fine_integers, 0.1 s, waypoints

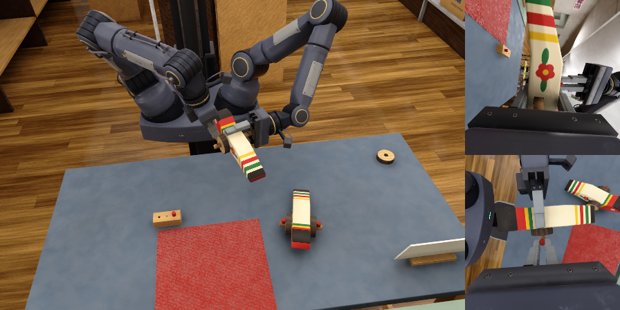R 469 43 1047, -9 24 -97, 94 34 -1, 10. L 450 87 996, 34 -94 -1, 6 1 100, 49. Base. Camera 1282 39 1717, -73 5 -69, 11 99 -5
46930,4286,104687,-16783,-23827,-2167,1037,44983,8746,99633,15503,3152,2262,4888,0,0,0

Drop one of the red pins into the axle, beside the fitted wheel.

46748,4849,104442,-16875,-23764,-2185,0,45007,8759,99650,15530,3207,2219,3897,71,6,-1
